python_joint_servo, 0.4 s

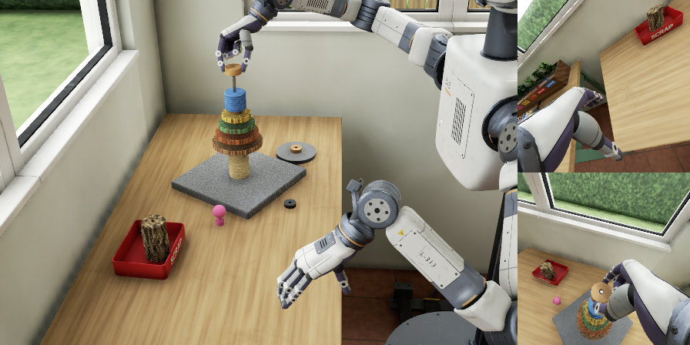R joints 101 73 -81 98 90 -64 50, 593 -352 351, 11 46 -88, 97 -24 0, 21, tips 15 22 124, 16 72 125, 6 45 63, -10 43 56, -22 42 51. L joints 18 46 -3 126 42 -96 27, 492 321 162, 0 0 -100, -100 0 0, 96, tips 15 12 123, 21 -106 124, 4 -106 125, -13 -107 122, -28 -104 102. Torso joints 608. Base. Camera 658 1204 958, -7 -86 -51, -99 10 -3
right.servo_j([1.759, 1.273, -1.416, 1.707, 1.568, -1.116, 0.872])
right.gripper.move(0.021)
right.move_thumb(0.015, 0.022, 0.124)
right.move_index(0.016, 0.072, 0.125)
right.move_middle(0.006, 0.045, 0.063)
right.move_ring(-0.010, 0.043, 0.056)
right.move_little(-0.022, 0.042, 0.051)
left.servo_j([0.322, 0.797, -0.054, 2.193, 0.725, -1.669, 0.466])
left.gripper.move(0.096)
left.move_thumb(0.015, 0.012, 0.123)
left.move_index(0.021, -0.106, 0.124)
left.move_middle(0.004, -0.106, 0.125)
left.move_ring(-0.013, -0.107, 0.122)
left.move_little(-0.028, -0.104, 0.102)
torso.move(0.608)
base.move(0.000, 0.000, 0.000)

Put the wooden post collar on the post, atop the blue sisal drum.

right.servo_j([1.751, 1.306, -1.525, 1.750, 1.545, -1.000, 0.884])
right.gripper.move(0.006)
right.move_thumb(0.017, 0.035, 0.121)
right.move_index(0.017, 0.060, 0.122)
right.move_middle(0.006, 0.044, 0.063)
right.move_little(-0.021, 0.041, 0.051)
left.servo_j([0.334, 0.799, -0.054, 2.194, 0.732, -1.680, 0.468])
torso.move(0.603)
